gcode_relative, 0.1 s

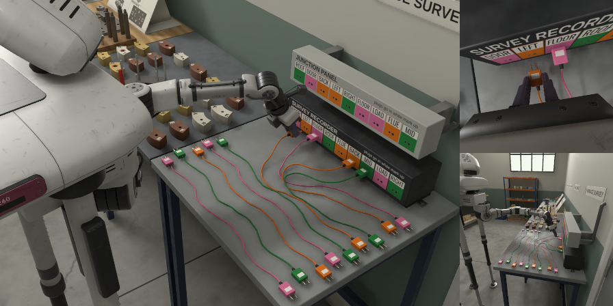R 903 58 49, 49 -7 -87, -15 -99 0, 24. Base. Camera -122 -757 941, 54 58 -60, 73 -68 0

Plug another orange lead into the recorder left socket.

G91 G1 X0.0 Y0.0 Z0.0 A0.0 B0.0 C0.0 S0.0
